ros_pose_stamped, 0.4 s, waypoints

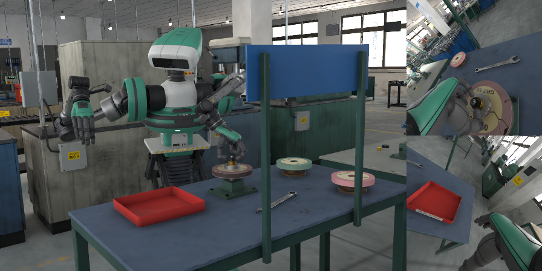R 374 -417 232, 0 1 -100, 100 1 0, 96, tips 15 -12 123, 21 106 124, 4 106 125, -13 107 122, -28 104 102. L 494 77 122, 0 0 -100, -52 -86 0, 17, tips 19 -24 106, 19 -70 108, 6 -44 66, -10 -41 58, -22 -41 52. Base. Camera 1863 -479 475, -94 31 -17, 32 95 -4
right_pose: {position: {x: 0.3736, y: -0.4171, z: 0.2319}, orientation: {x: -0.704, y: -0.710, z: -0.006, w: 0.003}}
right_gripper: {position: 0.0960}
right_thumb: {thumb_x: 0.0150, thumb_y: -0.0120, thumb_z: 0.1231}
right_index: {index_x: 0.0211, index_y: 0.1056, index_z: 0.1242}
right_middle: {middle_x: 0.0040, middle_y: 0.1063, middle_z: 0.1253}
right_ring: {ring_x: -0.0125, ring_y: 0.1067, ring_z: 0.1216}
right_little: {little_x: -0.0281, little_y: 0.1044, little_z: 0.1022}
left_pose: {position: {x: 0.4939, y: 0.0768, z: 0.1221}, orientation: {x: 0.963, y: -0.269, z: -0.002, w: 0.000}}
left_gripper: {position: 0.0174}
left_thumb: {thumb_x: 0.0186, thumb_y: -0.0245, thumb_z: 0.1061}
left_index: {index_x: 0.0191, index_y: -0.0695, index_z: 0.1081}
left_middle: {middle_x: 0.0063, middle_y: -0.0442, middle_z: 0.0658}
left_ring: {ring_x: -0.0101, ring_y: -0.0414, ring_z: 0.0581}
left_little: {little_x: -0.0220, little_y: -0.0407, little_z: 0.0522}
base: {forward: 0.0000, left: 0.0000, turn_left: 0.000}

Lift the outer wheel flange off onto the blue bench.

right_pose: {position: {x: 0.3732, y: -0.4174, z: 0.2317}, orientation: {x: -0.704, y: -0.710, z: -0.006, w: 0.003}}
left_pose: {position: {x: 0.4947, y: 0.0764, z: 0.1240}, orientation: {x: 0.739, y: -0.674, z: -0.004, w: 0.003}}
left_gripper: {position: 0.0163}
left_thumb: {thumb_x: 0.0181, thumb_y: -0.0247, thumb_z: 0.1061}
left_index: {index_x: 0.0171, index_y: -0.0686, index_z: 0.1075}
left_middle: {middle_x: 0.0063, middle_y: -0.0434, middle_z: 0.0744}
left_ring: {ring_x: -0.0101, ring_y: -0.0404, ring_z: 0.0641}
left_little: {little_x: -0.0209, little_y: -0.0386, little_z: 0.0594}
base: {forward: 0.0000, left: -0.0001, turn_left: 0.000}
